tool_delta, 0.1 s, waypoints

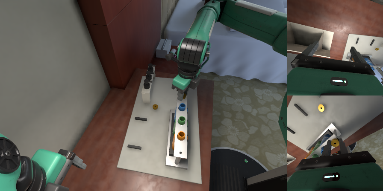R 128 469 373, 1 100 0, 68 0 73, 27. L -190 353 25, 0 100 0, 26 0 97, 110. Camera 1414, -6 78 63, 100 7 0

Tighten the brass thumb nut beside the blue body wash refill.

R501499500500500530473 L500500500500500500500
